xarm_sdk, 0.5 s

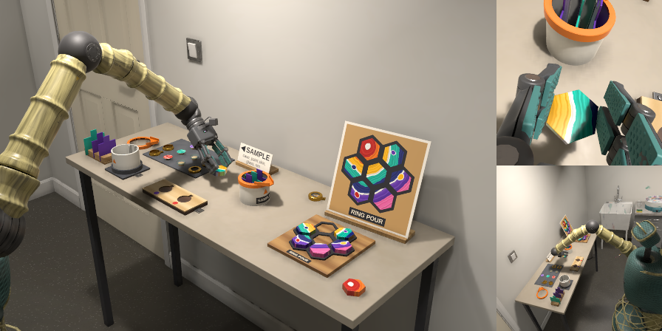R 809 -384 87, -18 -71 -68, -97 24 0, 49. Base. Camera -589 -1414 910, 75 49 -43, 54 -84 -2
arm.set_servo_cartesian([809.4, -383.9, 87.1, 179.9, -47.2, -104.1])
arm.set_gripper_position(371)
base.move(0.0, 0.0, 0.0)

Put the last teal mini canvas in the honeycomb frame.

arm.set_servo_cartesian([776.2, -477.7, 145.5, 180.2, -47.2, -97.5])
arm.set_gripper_position(313)
